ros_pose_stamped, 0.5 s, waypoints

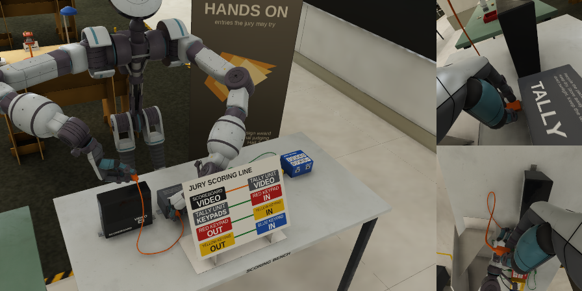R 692 -262 312, 47 85 -22, -13 -18 -98, 0, tips 23 43 153, 24 71 155, 9 55 82. L 710 -81 52, -23 -4 -97, -15 99 -1, 12, tips 20 -39 154, 30 -73 156, 5 -69 155. Base. Camera 1810 -552 1268, -70 41 -58, 47 88 6
right_pose: {position: {x: 0.6923, y: -0.2618, z: 0.3116}, orientation: {x: -0.752, y: 0.208, z: -0.147, w: 0.608}}
right_gripper: {position: 0.0001}
right_thumb: {thumb_x: 0.0230, thumb_y: 0.0425, thumb_z: 0.1528}
right_index: {index_x: 0.0242, index_y: 0.0713, index_z: 0.1547}
right_middle: {middle_x: 0.0089, middle_y: 0.0547, middle_z: 0.0815}
left_pose: {position: {x: 0.7098, y: -0.0813, z: 0.0524}, orientation: {x: 0.076, y: -0.990, z: 0.013, w: 0.118}}
left_gripper: {position: 0.0121}
left_thumb: {thumb_x: 0.0203, thumb_y: -0.0387, thumb_z: 0.1541}
left_index: {index_x: 0.0304, index_y: -0.0733, index_z: 0.1555}
left_middle: {middle_x: 0.0051, middle_y: -0.0691, middle_z: 0.1553}
base: {forward: 0.0000, left: 0.0000, turn_left: 0.000}

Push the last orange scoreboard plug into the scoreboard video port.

right_pose: {position: {x: 0.6916, y: -0.2616, z: 0.3122}, orientation: {x: -0.752, y: 0.208, z: -0.148, w: 0.608}}
right_gripper: {position: 0.0002}
right_thumb: {thumb_x: 0.0235, thumb_y: 0.0466, thumb_z: 0.1517}
right_index: {index_x: 0.0243, index_y: 0.0671, index_z: 0.1534}
right_middle: {middle_x: 0.0089, middle_y: 0.0547, middle_z: 0.0816}
left_pose: {position: {x: 0.7051, y: -0.0818, z: 0.0516}, orientation: {x: 0.075, y: -0.990, z: 0.013, w: 0.120}}
left_gripper: {position: 0.0000}
left_thumb: {thumb_x: 0.0241, thumb_y: -0.0677, thumb_z: 0.1441}
left_index: {index_x: 0.0293, index_y: -0.0541, index_z: 0.1484}
left_middle: {middle_x: 0.0061, middle_y: -0.0591, middle_z: 0.1503}
base: {forward: -0.0001, left: 0.0001, turn_left: 0.000}
